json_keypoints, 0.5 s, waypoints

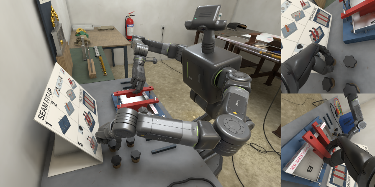R 469 -40 901, 41 -2 -91, 0 100 -2, 20, tips 15 27 125, 24 63 126, 6 63 126, -10 43 56, -22 41 51. L 644 227 835, 0 0 -100, -49 87 0, 39, tips 15 -20 125, 23 -74 126, 6 -74 125, -10 -40 66, -22 -39 60. Base. Camera 677 658 1353, -28 -79 -55, -95 32 2
{"right": {"points": [419.6, -37.3, 1010.1, 468.6, -60.1, 901.0, 468.8, -19.7, 900.1], "thumb": [15.5, 27.3, 124.6], "index": [23.7, 62.7, 125.8], "middle": [6.3, 62.7, 125.8], "ring": [-9.8, 43.1, 55.6], "little": [-21.6, 41.5, 50.6]}, "left": {"points": [643.9, 227.3, 954.6, 629.6, 252.9, 834.5, 658.7, 201.2, 834.6], "thumb": [15.3, -19.6, 124.6], "index": [23.4, -73.9, 125.7], "middle": [6.0, -74.1, 125.3], "ring": [-10.2, -40.3, 65.8], "little": [-21.5, -38.9, 59.7]}, "base": [0.0, 0.0, 0.000]}

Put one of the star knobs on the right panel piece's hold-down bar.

{"right": {"points": [419.3, -37.3, 1000.9, 468.4, -52.7, 891.8, 468.5, -27.1, 891.2], "thumb": [16.0, 52.4, 115.8], "index": [21.6, 49.3, 121.4], "middle": [5.4, 51.0, 120.3], "ring": [-10.0, 42.6, 56.2], "little": [-21.3, 41.5, 50.7]}, "left": {"points": [643.7, 228.8, 955.2, 635.1, 243.3, 835.0, 652.8, 211.4, 835.4], "thumb": [16.1, -39.1, 120.7], "index": [22.5, -63.6, 123.8], "middle": [6.0, -64.7, 123.4], "ring": [-10.4, -40.3, 63.0], "little": [-20.6, -38.9, 58.8]}, "base": [0.0, -0.4, 0.000]}
